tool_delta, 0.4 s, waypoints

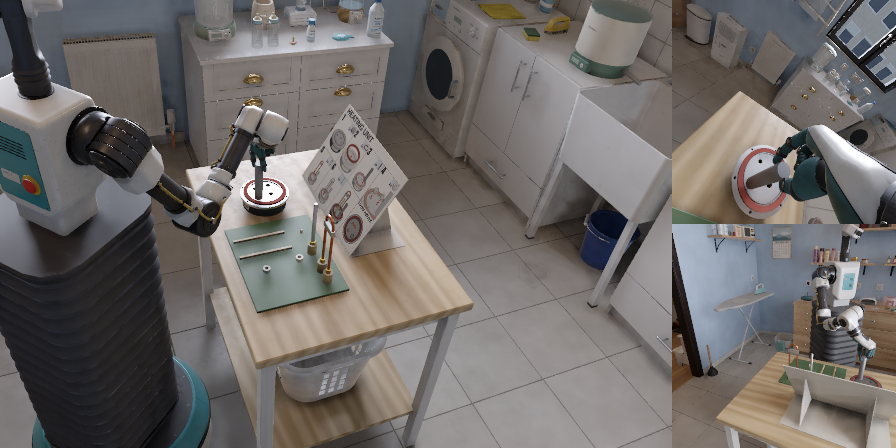R -136 1060 1470, 0 100 0, -31 0 95, 3, tips 3 34 124, 27 60 126, 7 45 69, -10 41 62, -22 41 56. Base. Camera 1233, 6 65 76, 100 -9 0

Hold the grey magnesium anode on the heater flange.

R500500501499501500497t513505497i491494497m500500500r500500501l500500499 B500500501
